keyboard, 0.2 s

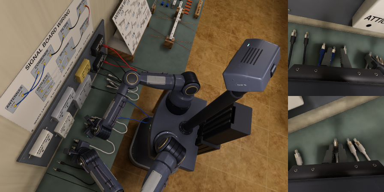R -167 1169 300, -46 82 35, 60 0 80, 12. L -221 1119 159, -50 81 32, 32 -17 93, 21. Base. Camera 1985, 14 91 40, 99 -15 0

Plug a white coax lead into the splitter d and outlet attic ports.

R> r10 x12
